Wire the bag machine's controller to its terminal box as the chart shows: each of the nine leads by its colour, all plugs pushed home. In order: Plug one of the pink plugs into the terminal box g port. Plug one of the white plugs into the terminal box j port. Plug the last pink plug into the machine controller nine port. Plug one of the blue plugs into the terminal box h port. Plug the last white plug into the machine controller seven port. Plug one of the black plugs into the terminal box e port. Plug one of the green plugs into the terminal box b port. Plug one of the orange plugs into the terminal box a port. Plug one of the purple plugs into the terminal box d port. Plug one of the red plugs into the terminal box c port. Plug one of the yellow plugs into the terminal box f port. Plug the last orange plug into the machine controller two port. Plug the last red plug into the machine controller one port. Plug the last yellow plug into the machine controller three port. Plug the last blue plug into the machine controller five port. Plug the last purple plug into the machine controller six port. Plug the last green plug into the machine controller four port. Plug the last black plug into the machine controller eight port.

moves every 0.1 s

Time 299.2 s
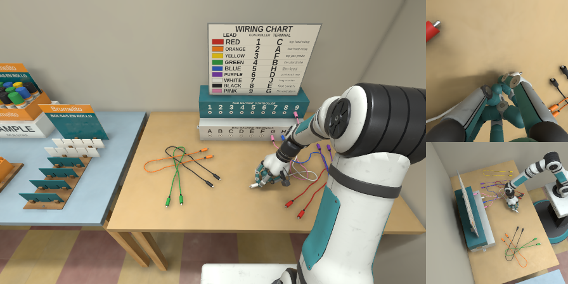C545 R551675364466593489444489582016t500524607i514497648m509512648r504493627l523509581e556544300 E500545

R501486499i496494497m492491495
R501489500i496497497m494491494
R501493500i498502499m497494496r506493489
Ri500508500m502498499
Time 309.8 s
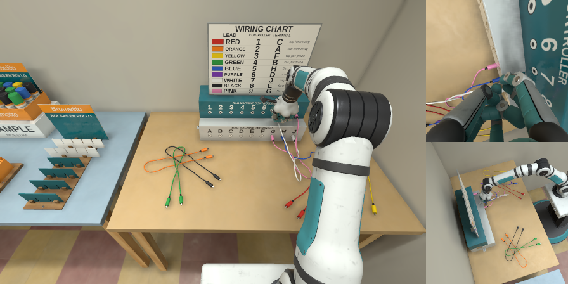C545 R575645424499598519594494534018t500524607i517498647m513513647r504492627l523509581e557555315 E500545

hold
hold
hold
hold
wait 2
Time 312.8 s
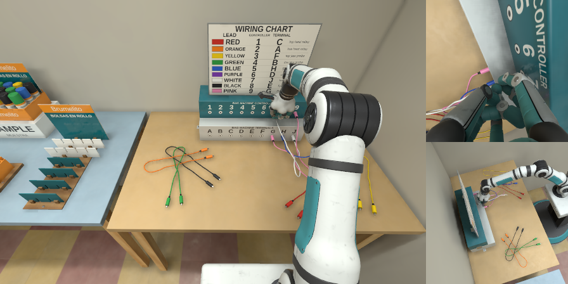C545 R574645430501597523596493527016t500524608i513496646m509512647r504492627l523509581e556558318 E500545

Ri492496499m493497500
Ri492498499m495495499
Ri500501501m499498499
Ri502502501m502500500
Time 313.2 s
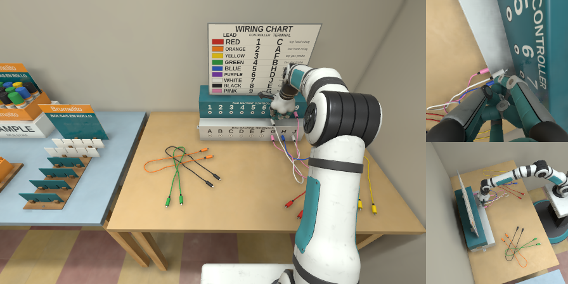C545 R574644430501597523596493527011t500524606i508494647m503508646r504493627l523510581e556558318 E500545

Rt500504492i503502500m504501500
Rt500504492i503502500
Rm502501500
Rt500504492
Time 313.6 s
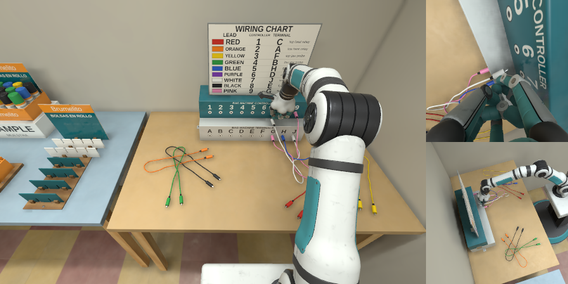C545 R574645430501597523596493527014t500524607i512496647m507510647r504492627l523509581e556558318 E500545

Rt500504493
hold
hold
Rt500504492
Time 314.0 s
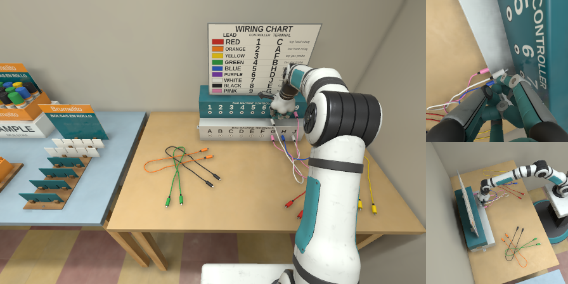C545 R574645430501597523596493527014t500524606i512496647m507510647r504493627l523510581e556558318 E500545

hold
hold
Rt500504493
hold
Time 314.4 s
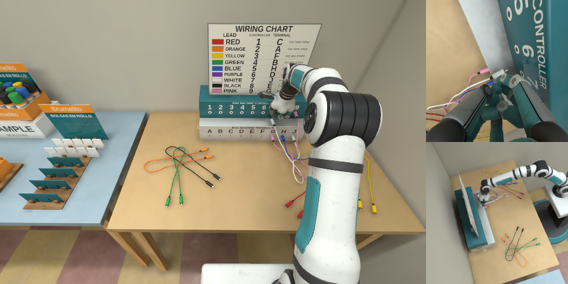C545 R574645430501597523596493527014t500524608i512496647m507510647r504492627l523509581e556558318 E500545

Rt500504493
hold
Rt500504492
hold
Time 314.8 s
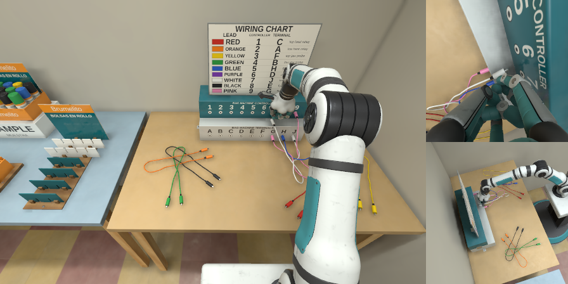C545 R574645430501597523596493527014t500524606i512496647m507510647r504493627l523510581e556558318 E500545

hold
Ri506498500m504505500
Rt500504493
Ri506498500m504505500
Ri504499500
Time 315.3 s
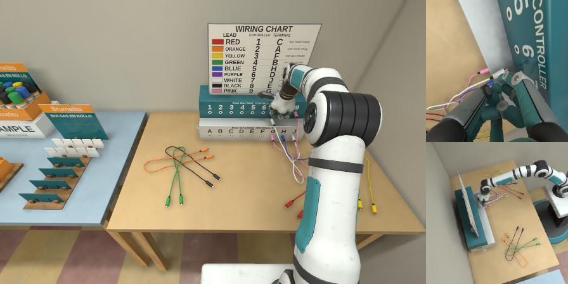C545 R574645430501597523596493527017t500524606i517494647m510514646r504493627l523509581e556558318 E500545

Rt500504492m502502500
hold
Ri501500500
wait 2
R502498492504499500500t500504493
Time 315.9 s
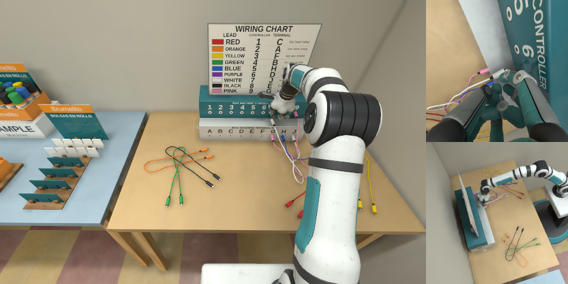C545 R574645429501597523596493527019t500524607i519494647m512516646r504493627l523509581e556558318 E500545

R504497484508498500500
R509498481511495500500t500504493
R512502483512493500500
R512504487510493500500
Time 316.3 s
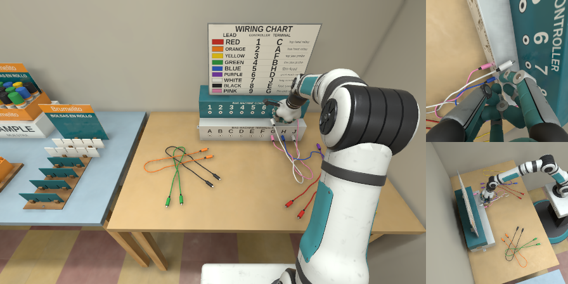C545 R577645423498592539594488533019t500523609i519494647m512516646r504492626l523509581e557549308 E500545

R510503490508495500500
R506501494505497500500
hold
hold
hold
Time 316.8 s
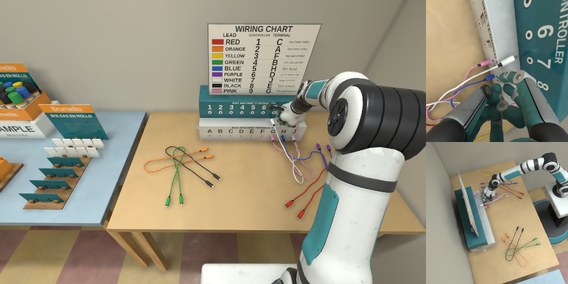C545 R580645421497590544592486536019t500524607i519494647m512516646r504492627l523509581e558547304 E500545

hold
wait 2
R494504502501499501500
R489509505502499501500
R488513506502499500500
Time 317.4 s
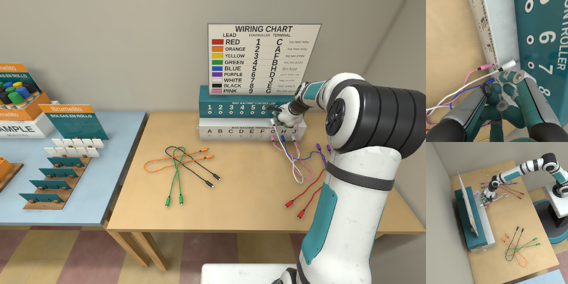C545 R577648423496589545592486537019t500523609i519494647m512516646r504492626l523509581e557548305 E500545

R490513505502499500500
R494512503
R498510502
R500505501
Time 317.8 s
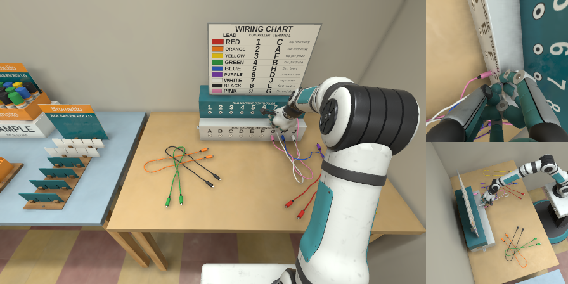C545 R574653425495588546592485537019t500524607i519494647m512516646r504492627l523509581e557550308 E500545

hold
hold
Ri498500500m499498500
Ri494502500m496495500
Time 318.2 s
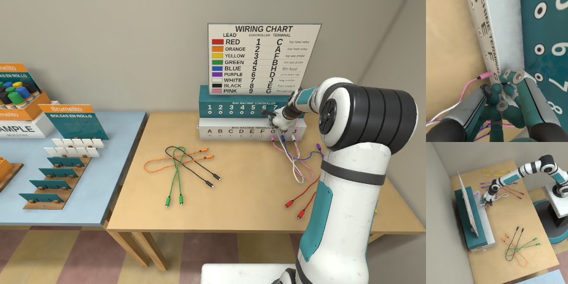C545 R574654425495588547592485537019t500523609i519494647m512516646r504492626l523509581e557550308 E500545

hold
Ri494502500m496495500
Rm496495500
Rt500504493i497501499m496495500
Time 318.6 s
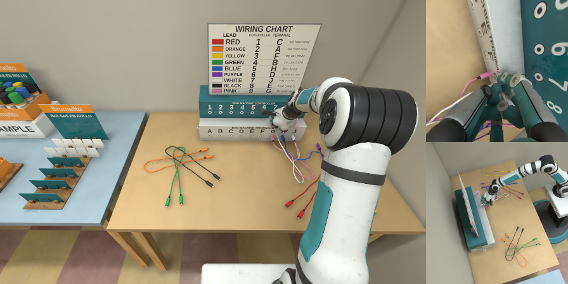C545 R574654425495588547592485537015t500524607i513495647m508512647r504492627l523509581e557550308 E500545

Ri496502499m497494499
Ri496503498m497493498
Ri496504498m498493497
Ri498506498m500496497
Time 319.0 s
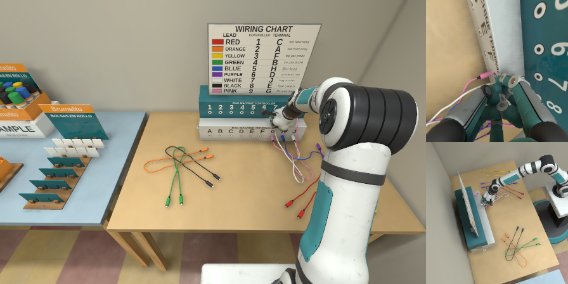C545 R574654425495588547592485537012t500524607i510495647m505509647r504493627l523509581e557550308 E500545

Rt500504492i499507498m505500500
Ri500508498m508503501
hold
hold
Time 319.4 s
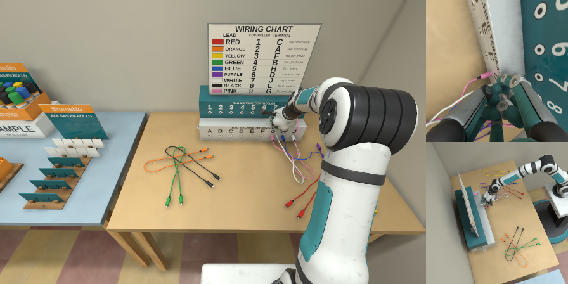C545 R574654425495588547592485537015t500524607i512498647m508512647r504493627l523509581e557550308 E500545

hold
hold
hold
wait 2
R501498499
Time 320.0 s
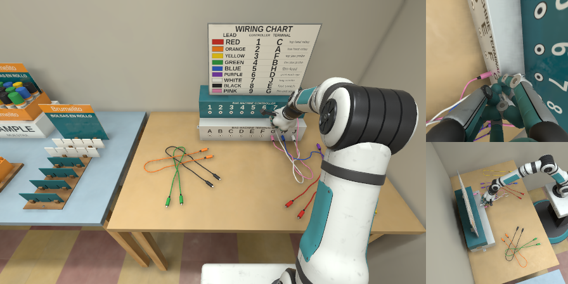C545 R574654425495588547592485537016t500524606i513498647m509513647r504493627l523509581e557550308 E500545

R500496500498500500500
R500493500496501500500
R500491500494502500500
R500490500493502499500t500504493i499496500m495494498
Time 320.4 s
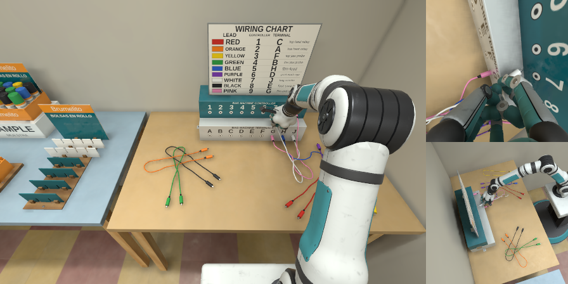C545 R574651425496591542592487537018t500524607i512499646m512514649r504492626l523509581e557550309 E500545

R500490499493502499500i499494501m492492496
R500490499494502500500i500495501
R500490499496502500500i501500501
R500494499t500504492i501502500m498498499
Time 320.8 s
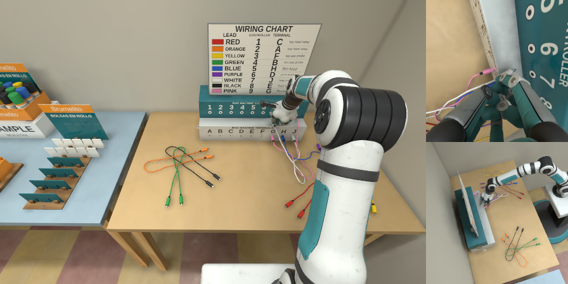C545 R574648425498594533593490535011t500524606i511494647m504508645r504493627l523509581e556551310 E500545

R500497500499501500500t500504492
hold
Rt500504493
hold
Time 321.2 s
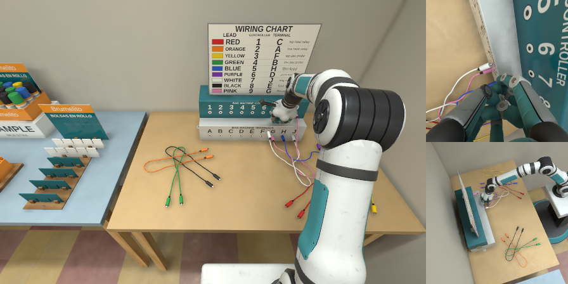C545 R574647425498595532593490534011t500524607i512495647m504507645r504492627l523509581e556552311 E500545

hold
hold
Rt500504492
hold
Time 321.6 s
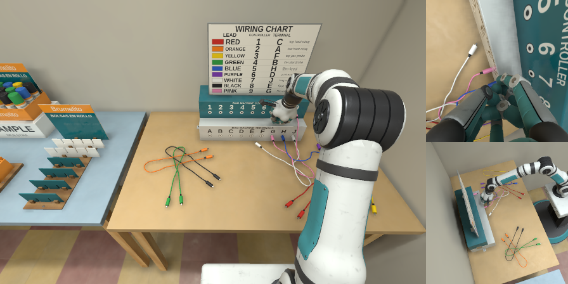C545 R574647425498595533593490534011t500524606i512495647m504507645r504493627l523510581e556552311 E500545

hold
R500493494
R500484488t500504493
R500480478498498499500
